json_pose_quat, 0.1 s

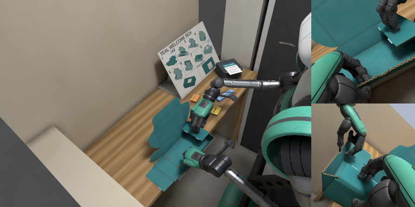R 390 -15 69, 3 33 -94, 12 94 33, 40, tips 15 20 124, 24 74 125, 6 74 125, -10 40 66, -22 39 59. L 343 135 33, 15 -17 -97, -98 12 -17, 8, tips 16 -38 122, 23 -59 124, 6 -62 124, -10 -40 65, -21 -39 59. Base. Camera 108 590 910, 47 -54 -70, -82 -55 -13
{"right": {"position": [0.390, -0.015, 0.069], "rotation": [0.007, 0.064, 0.984, 0.167], "gripper": 0.040, "thumb": [0.015, 0.020, 0.124], "index": [0.024, 0.074, 0.125], "middle": [0.006, 0.074, 0.125], "ring": [-0.010, 0.040, 0.066], "little": [-0.022, 0.039, 0.059]}, "left": {"position": [0.343, 0.135, 0.033], "rotation": [0.001, -0.651, 0.750, -0.115], "gripper": 0.008, "thumb": [0.016, -0.038, 0.122], "index": [0.023, -0.059, 0.124], "middle": [0.006, -0.062, 0.124], "ring": [-0.010, -0.040, 0.065], "little": [-0.021, -0.039, 0.059]}, "base": [0.000, 0.000, 0.000]}

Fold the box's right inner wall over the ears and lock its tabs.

{"right": {"position": [0.389, -0.015, 0.067], "rotation": [0.005, 0.064, 0.984, 0.164], "thumb": [0.015, 0.019, 0.124], "index": [0.024, 0.073, 0.125], "middle": [0.007, 0.074, 0.125], "little": [-0.021, 0.039, 0.059]}, "left": {"rotation": [0.001, -0.651, 0.750, -0.116], "gripper": 0.021, "thumb": [0.015, -0.028, 0.124], "index": [0.024, -0.065, 0.125], "middle": [0.006, -0.064, 0.125], "ring": [-0.010, -0.041, 0.065], "little": [-0.021, -0.039, 0.058]}}
